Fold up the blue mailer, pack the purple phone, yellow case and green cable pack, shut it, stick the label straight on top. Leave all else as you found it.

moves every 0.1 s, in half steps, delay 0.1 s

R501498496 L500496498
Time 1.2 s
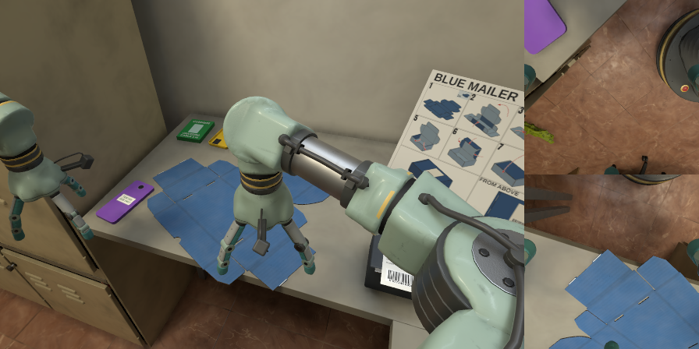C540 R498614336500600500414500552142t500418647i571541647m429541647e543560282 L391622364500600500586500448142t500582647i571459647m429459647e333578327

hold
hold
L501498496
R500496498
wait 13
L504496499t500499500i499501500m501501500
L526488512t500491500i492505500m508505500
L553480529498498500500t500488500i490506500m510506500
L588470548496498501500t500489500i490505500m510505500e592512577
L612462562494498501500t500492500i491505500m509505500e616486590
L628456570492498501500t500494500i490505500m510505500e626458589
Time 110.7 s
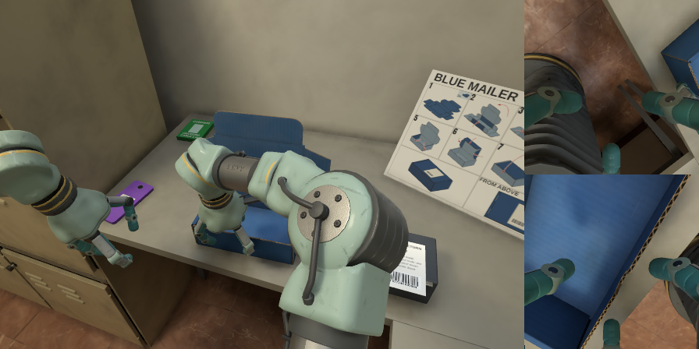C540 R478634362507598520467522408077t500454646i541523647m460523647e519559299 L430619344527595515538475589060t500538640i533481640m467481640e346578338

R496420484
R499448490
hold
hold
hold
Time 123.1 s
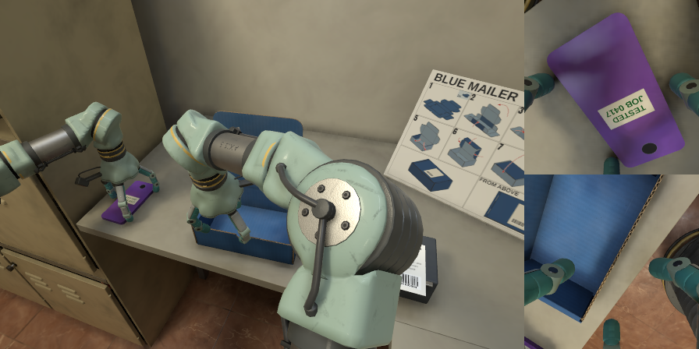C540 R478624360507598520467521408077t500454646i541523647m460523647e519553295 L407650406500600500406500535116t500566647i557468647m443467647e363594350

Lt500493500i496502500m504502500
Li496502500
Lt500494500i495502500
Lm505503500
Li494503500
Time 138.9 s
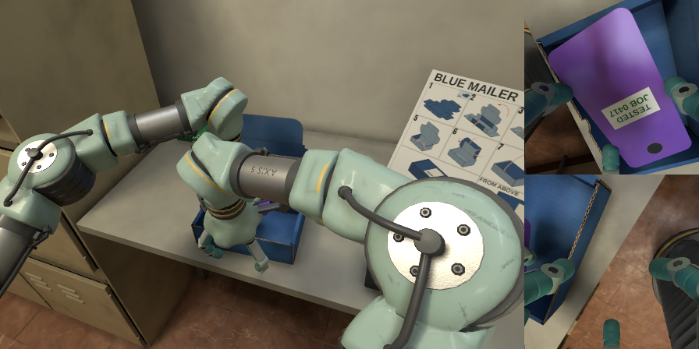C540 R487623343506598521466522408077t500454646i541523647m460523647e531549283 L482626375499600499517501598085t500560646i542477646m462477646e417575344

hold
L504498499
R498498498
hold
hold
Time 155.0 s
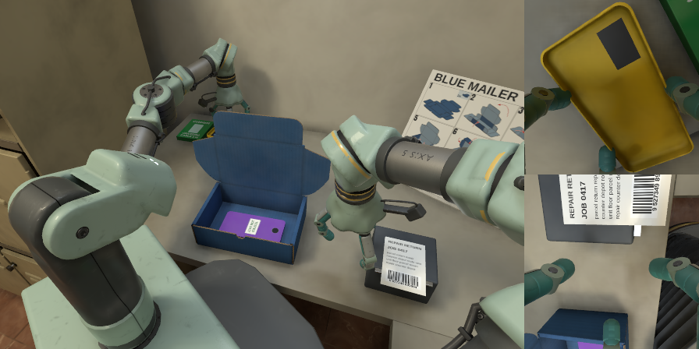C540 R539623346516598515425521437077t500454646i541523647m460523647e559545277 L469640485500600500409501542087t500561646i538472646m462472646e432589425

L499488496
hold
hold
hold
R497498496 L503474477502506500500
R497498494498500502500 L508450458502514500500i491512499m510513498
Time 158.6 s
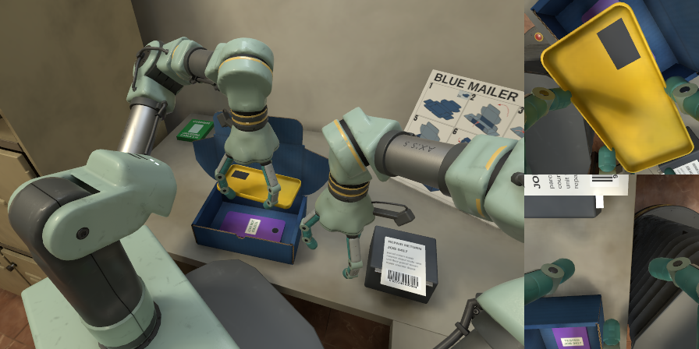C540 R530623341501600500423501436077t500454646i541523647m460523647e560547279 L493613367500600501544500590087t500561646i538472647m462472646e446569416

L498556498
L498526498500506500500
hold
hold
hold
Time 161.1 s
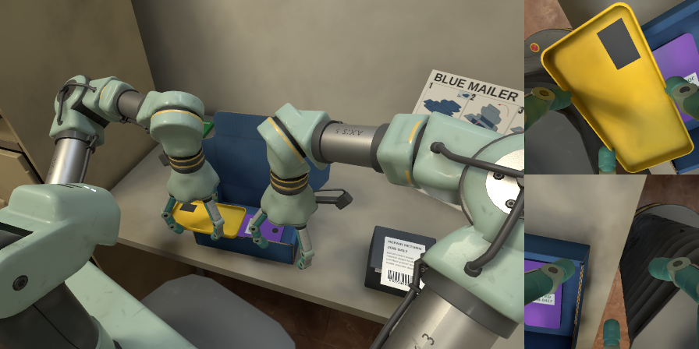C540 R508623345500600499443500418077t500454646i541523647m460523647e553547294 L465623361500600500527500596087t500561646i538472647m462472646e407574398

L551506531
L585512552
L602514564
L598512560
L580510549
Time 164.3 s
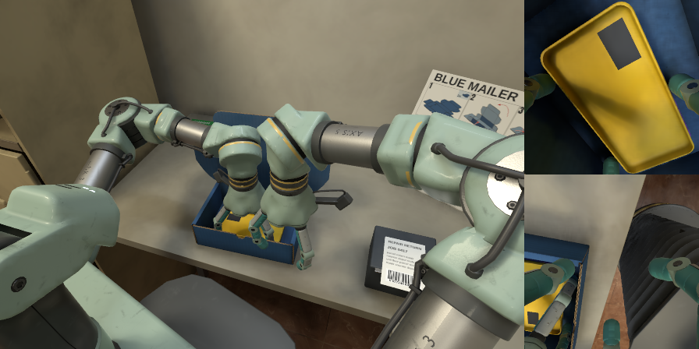C540 R508623345500600500443500418077t500454646i541523647m460523647e553547294 L487647375500600500528500596115t500565646i556467647m443467647e422588402

L500424498
L500400498
L499398496
L499414496
L499446496
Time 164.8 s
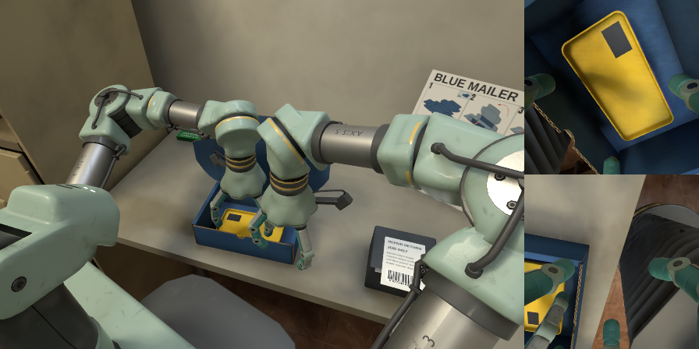C540 R508623345500600500443500418077t500454646i541523647m460523647e553547294 L487631375500600500528500596114t500565646i556467647m444467647e421577399

hold
hold
hold
hold
L486494486500482500500t500509500i508496499m492496500
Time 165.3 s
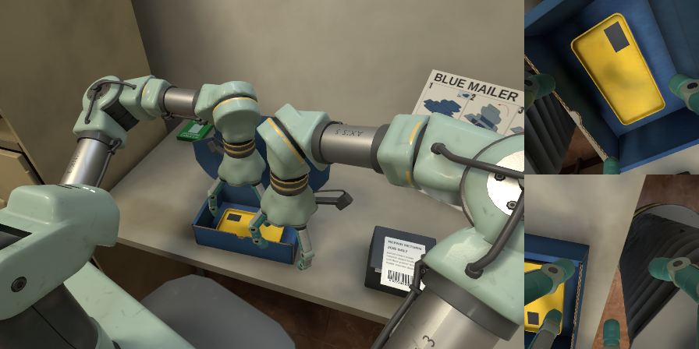C540 R508623345500600500443500418077t500454646i541523647m460523647e553547294 L487626375500600500528500596114t500565646i556467647m444467647e421575398

L470492472500460500500t500510500i509495499m492495500
L447488455500432500500i507496500
L433486443500414500500i503498500
L424484438500404500500
L424484440500404500500
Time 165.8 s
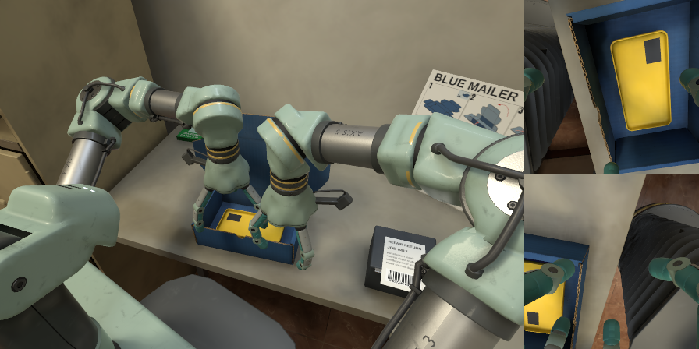C540 R508623345500600500443500418077t500454646i541523647m460523647e553547294 L478625367500600500490500599134t500575646i565463647m436463647e417576399

L434488451500416500500
L450490463500436500500
L470494478500460500500
hold
hold
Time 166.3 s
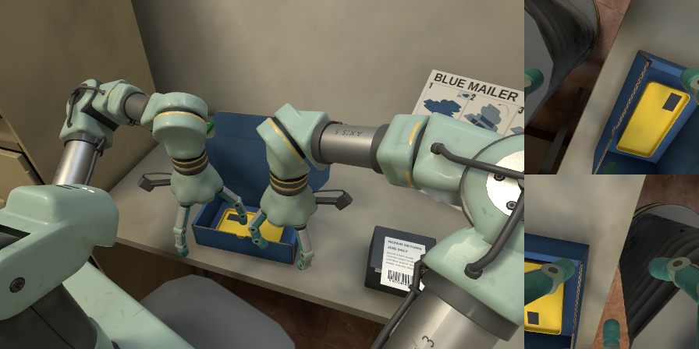C540 R508623345500600500443500418077t500454646i541523647m460523647e553547294 L467623359501600501443500582134t500575646i565462647m436463647e411577399

L499498496
hold
hold
B501502496
B505507482
B510514463
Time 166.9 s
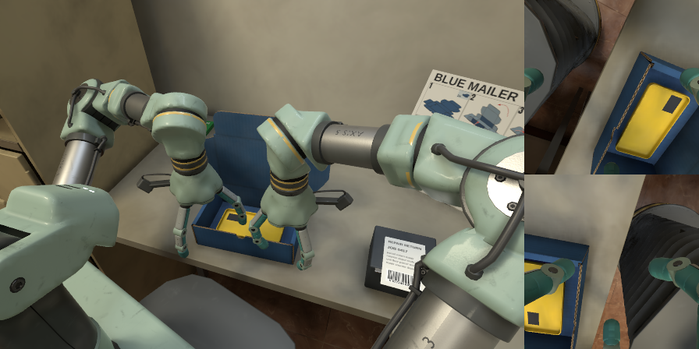C540 R509623345500600500441500419077t500454646i541523647m460523647e553547293 L468622359500600501444500583134t500575646i565462647m436463647e413577401

B515520447
B517523438
B518523437
B515520445
B511515460
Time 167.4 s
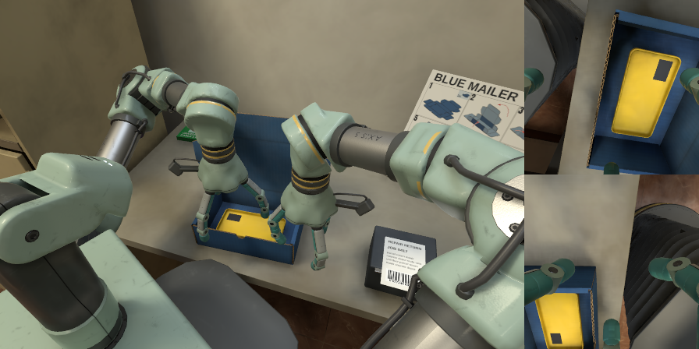C540 R518623345500600499426500432077t500454646i541523647m460523647e551547285 L481623368500600500461500592134t500575646i565462647m436463647e436577419

R499496494 B505508479
hold
hold
hold
hold
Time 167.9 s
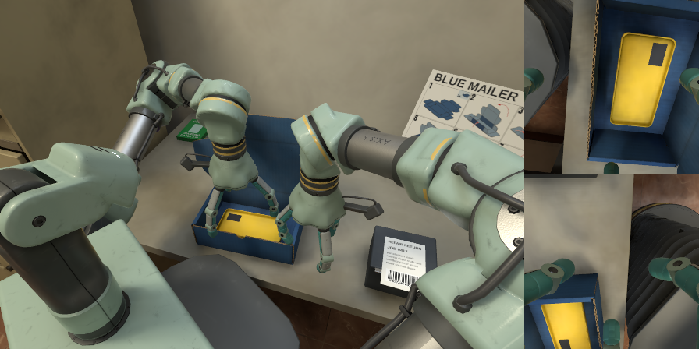C540 R519623344500600500424500435077t500454646i541523647m460523647e550547283 L483622368501600500465500594134t500575646i565462647m436463647e440577421

hold
hold
hold
L499468496500496500500
L502434498500492500500
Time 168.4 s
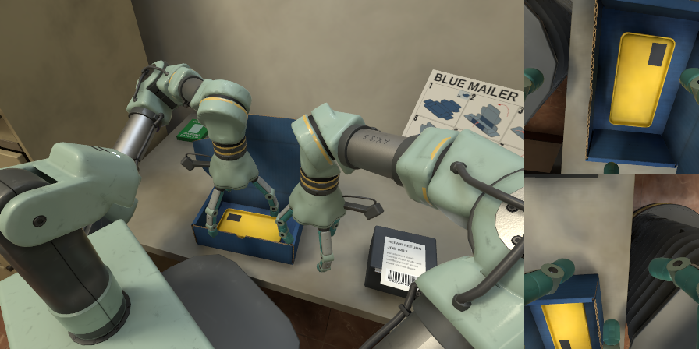C540 R519623345500600500424500435077t500454646i541523647m460523647e550547284 L483622369500600500464500593134t500575646i565462647m436463647e440577421

L504392497500488500500
L504364497500484500500
L504346497500482500500
L502340500500482500500
L499342510500480500500
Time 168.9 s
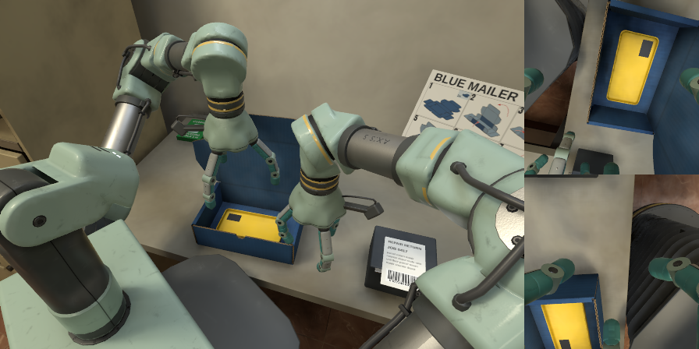C540 R519623345500600500424500435077t500454646i541523647m460523647e550547284 L484599369500600500455500589134t500575646i565462647m436463647e437564416

L492350527500478500500
L479374562500476500500
L464406596502476500500
L450446625502478500500
L442474640502480500500
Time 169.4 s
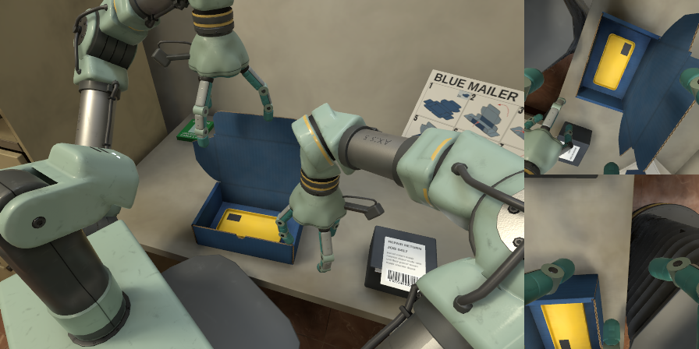C540 R520623344500600500424500435077t500454646i541523647m460523647e550547284 L480571383500600500440500580134t500575646i565462647m436463647e421545403

L441492646500480500500
L441498648502480500500
L443498648502480500500
L443500646502482502500
L443504646502482502500
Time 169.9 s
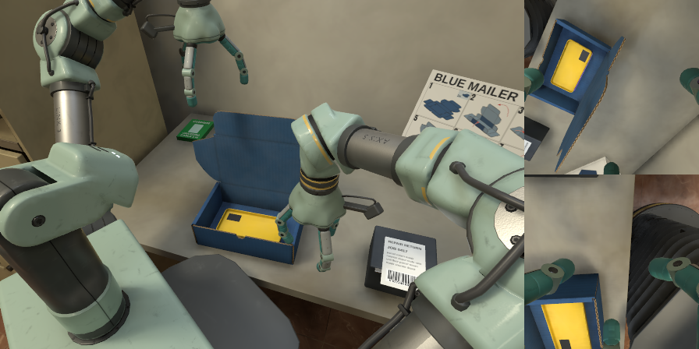C540 R519623345500600500424500435077t500454646i541523647m460523647e550547284 L468570414501600499429501571134t500575646i565462647m436463647e407545403

L442514644502482502500
L445534637502480502500
L450554629502480502500
L456578616502480502500
L461594603502482502500
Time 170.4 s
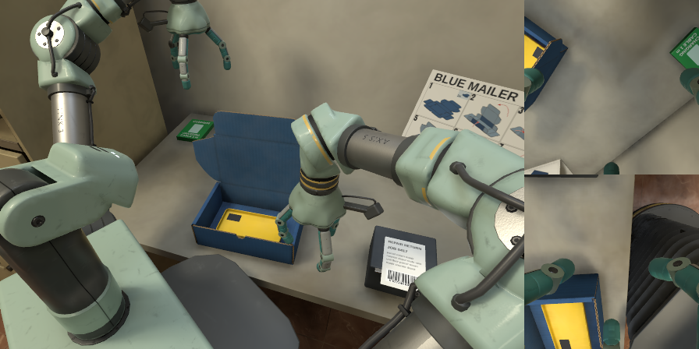C540 R519623345500600500424500435077t500454646i541523647m460523647e550547284 L457578443500600499420501560134t500575646i565462647m436463647e404550407

L463606590502482500500
L466610584502482500500
L468612582502482500500
L468612582502482500500
L468614582502482500500
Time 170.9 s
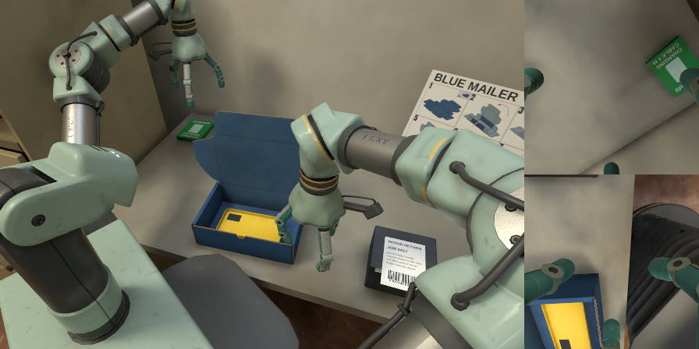C540 R519623345500600500424500435077t500454646i541523647m460523647e550547283 L449602462500600499413500549134t500575646i565462647m436463647e400566418

L468612584502482500500
L468612584502482500500
L468612584502482500500
L468612582502482500500
L467608578502482500500
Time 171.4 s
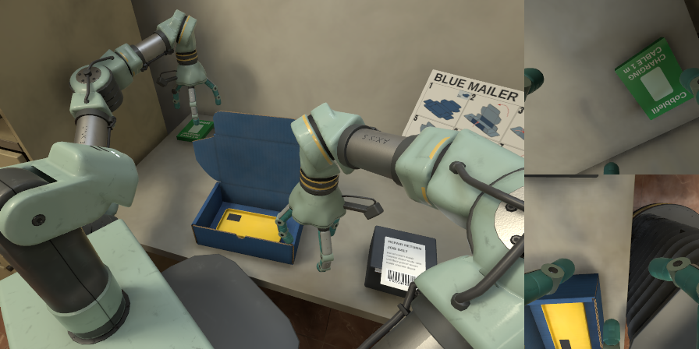C540 R519623345500600500424500435077t500454646i541523647m460523647e550547283 L443626481500600499407500537134t500575646i565462647m436463647e402581424

L471592567502486500500
L477570552502488500500
L488540530
hold
hold
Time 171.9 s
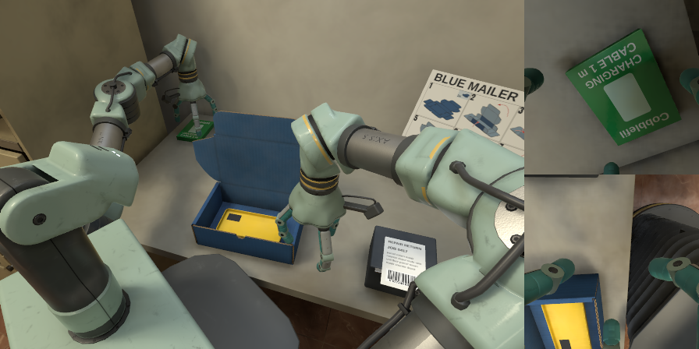C540 R519623345500600500424500435077t500454646i541523647m460523647e550547283 L439641491500600500405500530134t500575646i565462647m436463647e408588427

L499496496
hold
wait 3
L501494494
hold
hold
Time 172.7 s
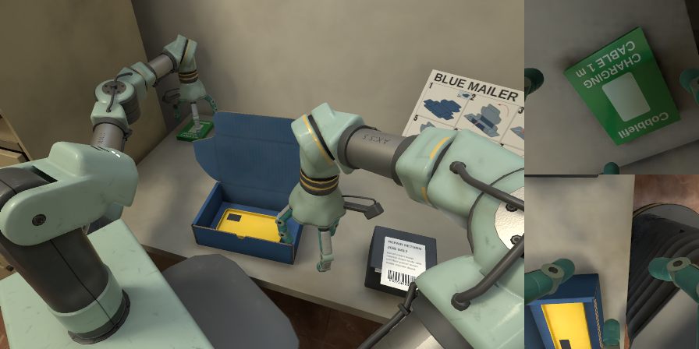C540 R519623345500600500424500435077t500454646i541523647m460523647e550547283 L439641491500600500405500530134t500575646i565462647m436463647e408589427

hold
L500512500
L502526502
L502536502
L502536500
L499534496
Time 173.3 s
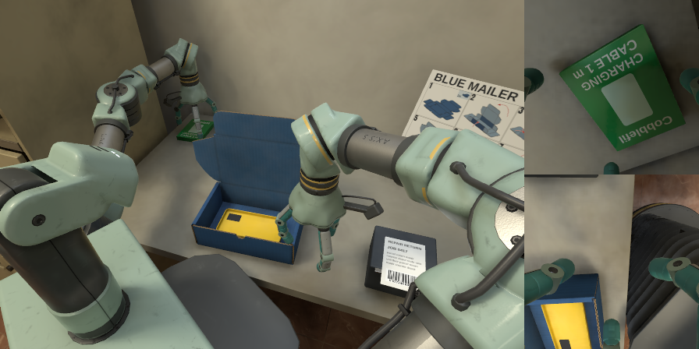C540 R519623345500600500424500435077t500454646i541523647m460523647e550547283 L439644492500600500405500530134t500575646i565462647m436463647e409591428

L499530496
L499520496
hold
hold
Lt500493500i496502500m503502500
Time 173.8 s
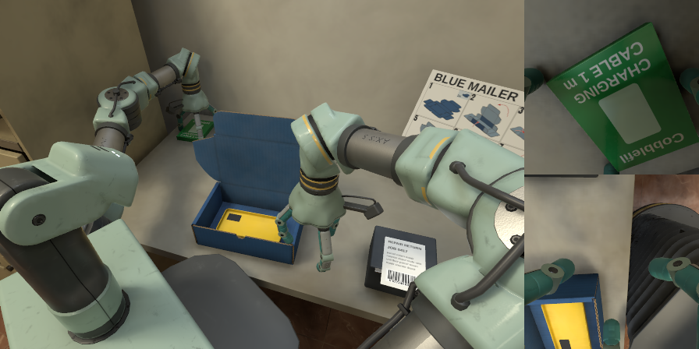C540 R519623345500600500424500435077t500454646i541523647m460523647e550547283 L439651492500600500405500530134t500575646i565462647m436463647e408594428

Lm504503500
Lt500494500i496503500
Li496503500m504502500
Lt500500501i495503500m504503500
L499498496t500504500i499500500m499500500
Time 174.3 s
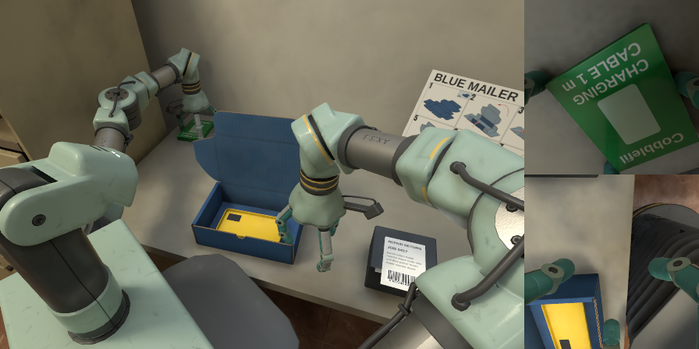C540 R519623345500600500424500435077t500454646i541523647m460523647e550547283 L439650492500600500405500530122t500569646i560466646m441465647e408594428

Lt500496501i494504501m505503501
Lt500490502i486508502m513508502
Lt500483501i479512501m521512501
Li481512501
Lt500483500i484514500m513509500
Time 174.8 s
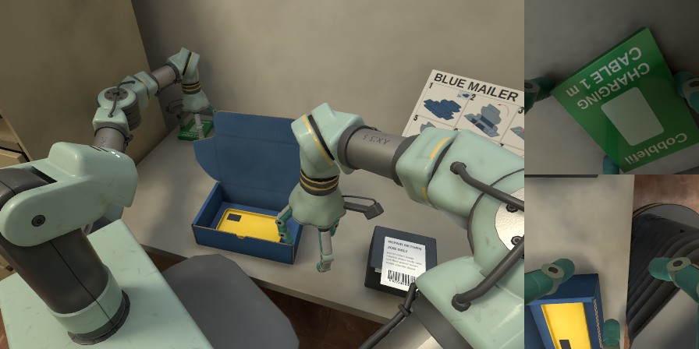C540 R519623344500600500424500435077t500454646i541523647m460523647e550547283 L439650492501600500405501530109t500568647i551465647m452470648e407594428

L497492496t500482501i487517500m507507500
L497482496t500484501i488518500m504507500
L499466496i489519500
L501450496
L501438496i490520500m504508500
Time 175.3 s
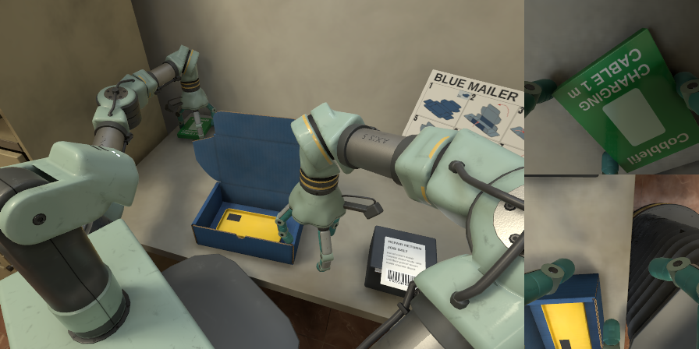C540 R519623345500600499424500435077t500454646i541523647m460523647e550547283 L439647492500600500405500530107t500568647i551466647m453471648e408593428

L499436496
L499452496i490520499m502507500
L499472496
Li490519499m500507500
hold
